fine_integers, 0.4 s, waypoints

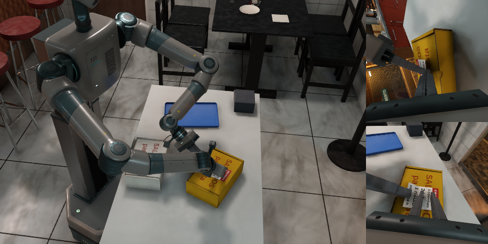R 713 12 97, 7 62 -78, 100 -8 3, 23. L 649 15 100, 81 -3 -58, -58 3 -81, 0. Base. Camera 1102 -1005 1371, -37 64 -67, 87 50 0
71297,1182,9659,-19140,-17900,-6965,2315,64879,1512,10035,-16125,16935,-8678,29,0,0,0

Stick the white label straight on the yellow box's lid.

71265,1156,9196,-19249,-17976,-6911,2317,64867,1500,10050,-16045,16895,-8708,1429,-28,-7,-1
